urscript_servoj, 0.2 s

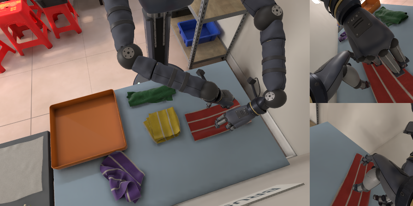R joints 64 6 -85 60 93 -51 -47, 540 105 83, 0 1 -100, 0 100 1, 75, tips 14 2 124, 23 92 125, 7 92 125, -10 41 66, -21 39 59. L joints 69 17 -86 39 118 -63 -83, 636 106 81, 0 0 -100, 0 100 0, 75, tips 15 -2 124, 24 -92 126, 6 -92 125, -10 -41 66, -21 -39 60. Torso joints 764. Base. Camera 829 -262 847, -44 10 -89, 28 96 -3
servoj([1.1203, 0.1033, -1.4813, 1.0484, 1.6280, -0.8845, -0.8158]) # right
rq_move(55) # right
set_thumb([0.014, 0.002, 0.124]) # right
set_index([0.023, 0.092, 0.125]) # right
set_middle([0.007, 0.092, 0.125]) # right
set_ring([-0.010, 0.041, 0.066]) # right
set_little([-0.021, 0.039, 0.059]) # right
servoj([1.2045, 0.3019, -1.5042, 0.6723, 2.0638, -1.1021, -1.4469]) # left
rq_move(56) # left
set_thumb([0.015, -0.002, 0.124]) # left
set_index([0.024, -0.092, 0.126]) # left
set_middle([0.006, -0.092, 0.125]) # left
set_ring([-0.010, -0.041, 0.066]) # left
set_little([-0.021, -0.039, 0.060]) # left
set_torso([0.764])
set_base([0.000, 0.000, 0.0000])

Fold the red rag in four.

servoj([1.1243, 0.1034, -1.4859, 1.0483, 1.6328, -0.8827, -0.8148]) # right
rq_move(56) # right
set_thumb([0.015, 0.002, 0.124]) # right
set_middle([0.006, 0.092, 0.125]) # right
set_little([-0.021, 0.039, 0.058]) # right
servoj([1.2114, 0.3034, -1.5196, 0.6749, 2.0778, -1.0979, -1.4460]) # left
set_index([0.024, -0.092, 0.125]) # left
set_ring([-0.010, -0.041, 0.065]) # left
set_little([-0.021, -0.040, 0.059]) # left
set_torso([0.758])
set_base([0.000, 0.000, -0.0003])
